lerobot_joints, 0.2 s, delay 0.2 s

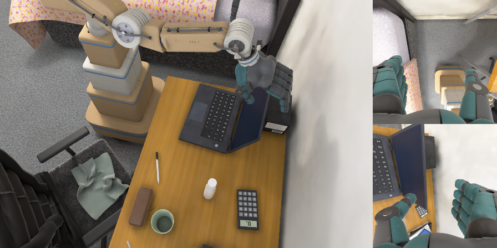R joints 60 26 44 21 -73 3, 830 -373 318, 53 -5 -85, 85 -7 53, 99, tips 0 -64 181, 43 61 183, 14 61 183, -14 61 183, -43 61 183. L joints 49 13 58 15 -105 97, 653 241 189, 0 0 -100, 0 -100 0, 156, tips 0 97 180, 43 -93 183, 14 -93 183, -14 -93 183, -43 -93 183. Torso joints 621. Camera 677 -910 1055, -11 45 -89, 97 24 0
{"right_j1.pos": 60.3, "right_j2.pos": 26.3, "right_j3.pos": 43.9, "right_j4.pos": 20.6, "right_j5.pos": -73.3, "right_j6.pos": 3.0, "right_grip.pos": 63, "right_thumb_x.pos": 0.0, "right_thumb_y.pos": -64.0, "right_thumb_z.pos": 180.6, "right_index_x.pos": 42.7, "right_index_y.pos": 60.8, "right_index_z.pos": 183.5, "right_middle_x.pos": 14.2, "right_middle_y.pos": 60.8, "right_middle_z.pos": 183.5, "right_ring_x.pos": -14.2, "right_ring_y.pos": 60.8, "right_ring_z.pos": 183.5, "right_little_x.pos": -42.7, "right_little_y.pos": 60.8, "right_little_z.pos": 183.5, "left_j1.pos": 48.8, "left_j2.pos": 12.8, "left_j3.pos": 58.3, "left_j4.pos": 14.6, "left_j5.pos": -105.1, "left_j6.pos": 97.5, "left_grip.pos": 100, "left_thumb_x.pos": 0.0, "left_thumb_y.pos": 96.6, "left_thumb_z.pos": 180.2, "left_index_x.pos": 42.7, "left_index_y.pos": -93.4, "left_index_z.pos": 183.4, "left_middle_x.pos": 14.2, "left_middle_y.pos": -93.4, "left_middle_z.pos": 183.4, "left_ring_x.pos": -14.2, "left_ring_y.pos": -93.4, "left_ring_z.pos": 183.4, "left_little_x.pos": -42.7, "left_little_y.pos": -93.4, "left_little_z.pos": 183.4, "t1.pos": 620.8}

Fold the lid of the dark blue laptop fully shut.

{"right_j1.pos": 60.5, "right_j2.pos": 26.6, "right_j3.pos": 44.5, "right_j4.pos": 20.8, "right_j5.pos": -73.9, "right_j6.pos": 3.1, "right_grip.pos": 64, "right_thumb_x.pos": 0.0, "right_thumb_y.pos": -64.7, "right_thumb_z.pos": 180.6, "right_index_x.pos": 42.7, "right_index_y.pos": 61.9, "right_index_z.pos": 183.4, "right_middle_x.pos": 14.2, "right_middle_y.pos": 61.9, "right_middle_z.pos": 183.4, "right_ring_x.pos": -14.2, "right_ring_y.pos": 61.9, "right_ring_z.pos": 183.4, "right_little_x.pos": -42.7, "right_little_y.pos": 61.9, "right_little_z.pos": 183.4, "left_j1.pos": 49.0, "left_j2.pos": 12.9, "left_j3.pos": 58.9, "left_j4.pos": 14.8, "left_j5.pos": -105.7, "left_j6.pos": 97.6, "left_grip.pos": 100, "left_thumb_x.pos": 0.0, "left_thumb_y.pos": 96.6, "left_thumb_z.pos": 180.2, "left_index_x.pos": 42.7, "left_index_y.pos": -93.4, "left_index_z.pos": 183.4, "left_middle_x.pos": 14.2, "left_middle_y.pos": -93.4, "left_middle_z.pos": 183.4, "left_ring_x.pos": -14.2, "left_ring_y.pos": -93.4, "left_ring_z.pos": 183.4, "left_little_x.pos": -42.7, "left_little_y.pos": -93.4, "left_little_z.pos": 183.4, "t1.pos": 579.7}
